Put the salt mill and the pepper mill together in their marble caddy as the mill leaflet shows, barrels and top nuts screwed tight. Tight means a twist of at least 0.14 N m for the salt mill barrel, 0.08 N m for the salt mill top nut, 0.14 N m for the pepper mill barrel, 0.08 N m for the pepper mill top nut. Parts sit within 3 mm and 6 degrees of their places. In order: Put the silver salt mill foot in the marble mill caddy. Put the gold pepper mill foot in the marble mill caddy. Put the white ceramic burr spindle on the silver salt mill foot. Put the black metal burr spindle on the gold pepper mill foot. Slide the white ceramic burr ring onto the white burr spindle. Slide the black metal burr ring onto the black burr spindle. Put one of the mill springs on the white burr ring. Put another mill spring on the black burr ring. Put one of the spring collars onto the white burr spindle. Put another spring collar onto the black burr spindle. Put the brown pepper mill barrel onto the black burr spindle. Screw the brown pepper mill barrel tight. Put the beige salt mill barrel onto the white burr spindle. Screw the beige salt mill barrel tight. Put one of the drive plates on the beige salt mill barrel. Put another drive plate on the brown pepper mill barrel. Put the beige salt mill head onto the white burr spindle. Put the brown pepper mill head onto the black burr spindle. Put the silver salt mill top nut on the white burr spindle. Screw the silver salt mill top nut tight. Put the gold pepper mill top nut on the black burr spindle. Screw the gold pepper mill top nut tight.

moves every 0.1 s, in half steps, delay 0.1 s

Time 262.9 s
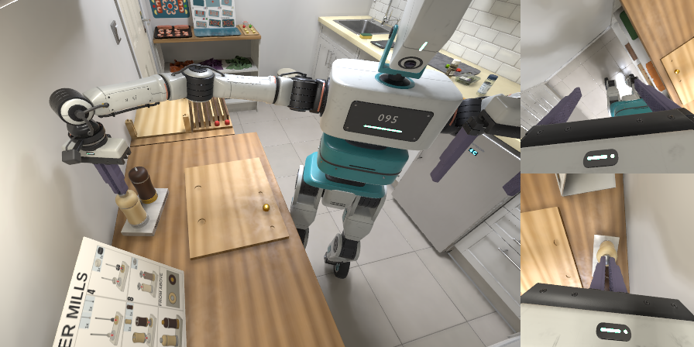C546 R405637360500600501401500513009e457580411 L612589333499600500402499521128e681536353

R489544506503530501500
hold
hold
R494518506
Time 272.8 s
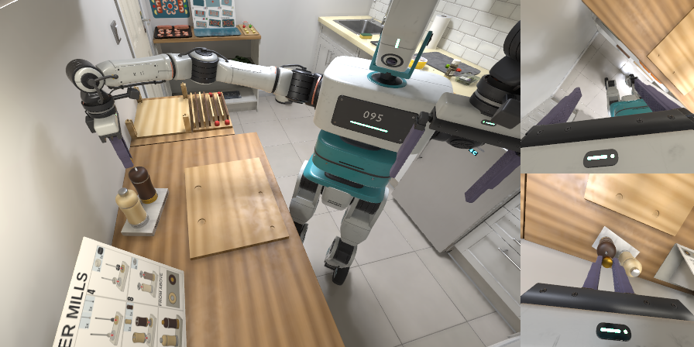C546 R402632384501600500547499412025e459575432 L589589331500600500410500543128e663536335

R495510498
hold
hold
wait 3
R510500506
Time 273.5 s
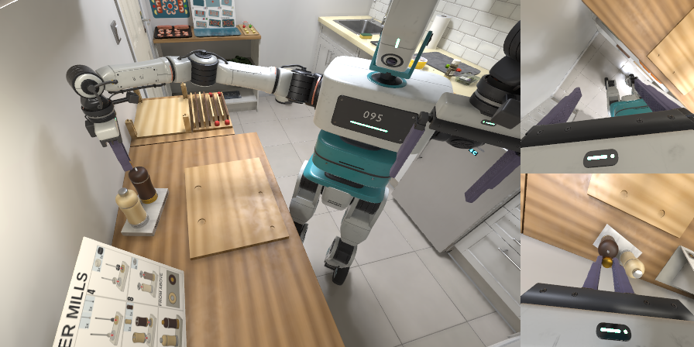C546 R401634383500600500549500413025e459576431 L589589331500600500410500543128e663536335

R519502510500498500500
R517508511
R514512508
R508514502
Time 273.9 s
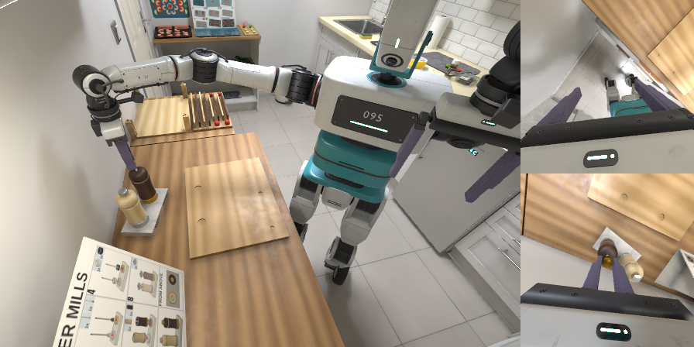C546 R404635385500600500550500413025e458577438 L589589332500600500410500543128e663536335

R503512501
R500516500
R500518500
R500512500
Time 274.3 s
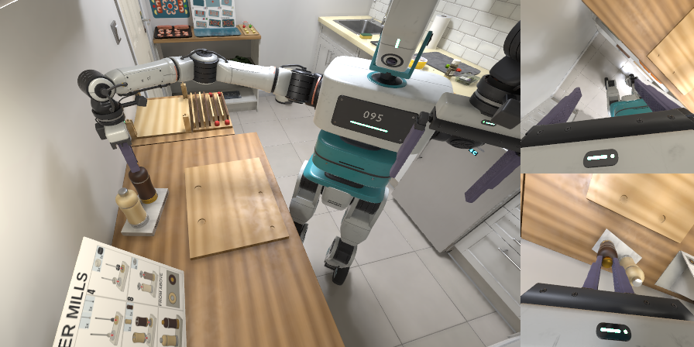C546 R405638385500600500550500413025e458578438 L589589331500600500410500543128e663536335

hold
hold
hold
R498506501500550500500
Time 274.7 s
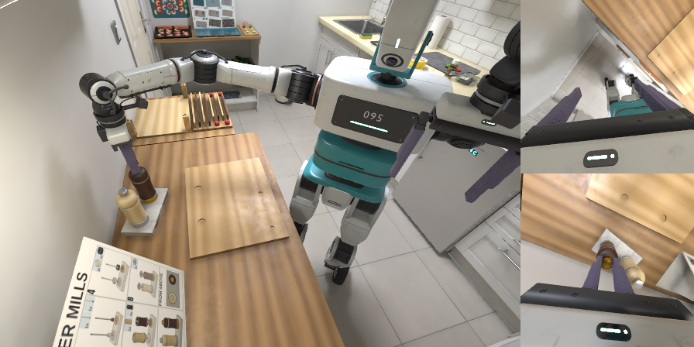C546 R405639385500600500550500413025e458578438 L589589331500600500410500543128e663536335

R496508502500600500500
R496508502500618500500
R498508501500618500500e501494502
R498508501500618500500
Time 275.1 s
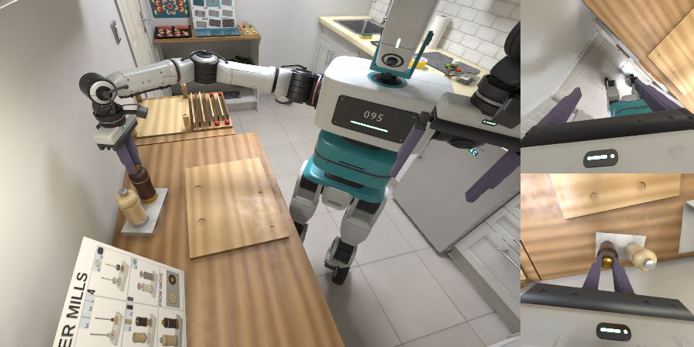C546 R405639385500600500472500404025e458578438 L589589331500600500410500543128e663536335

R498508501500620500500
R498510501500620500500
R498510501500620500500
R498510501500620500500
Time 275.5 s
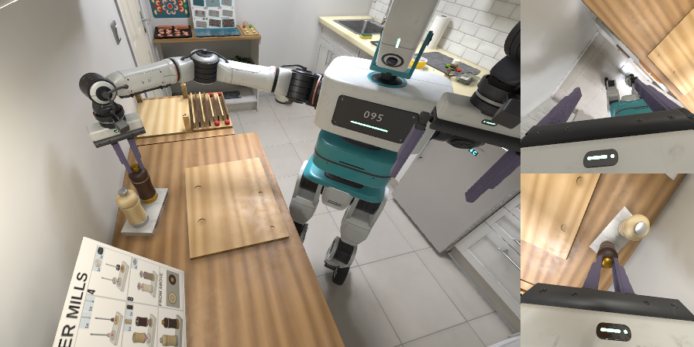C546 R405639385500600500413500451025e458577438 L589589332500600500410500543128e663536335

R498510501500620500500
R500510500500618500500e503494505
R500508500500618500500
R498508501500620500500
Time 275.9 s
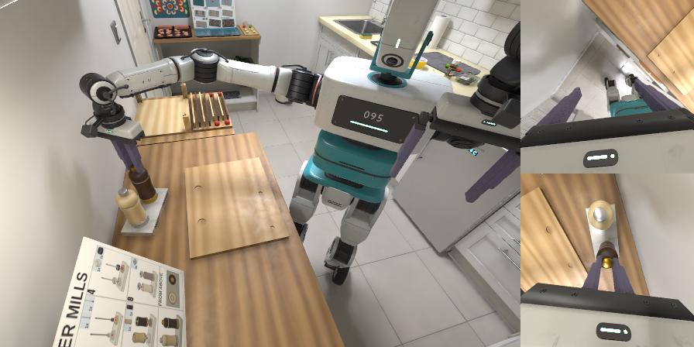C546 R405639385500600500407500537025e458577438 L589589331500600500410500543128e663536335

R498508501500612500500
R501504502500570500500
R503502501500526500516
R500500500
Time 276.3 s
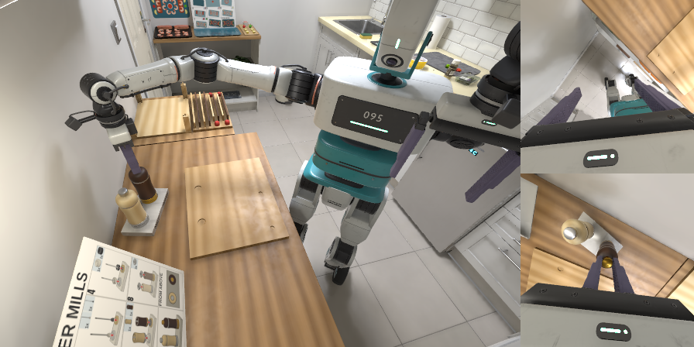C546 R405639386500600500447500585025e458577438 L589589331500600500410500543128e663536335

hold
hold
R502498499
hold
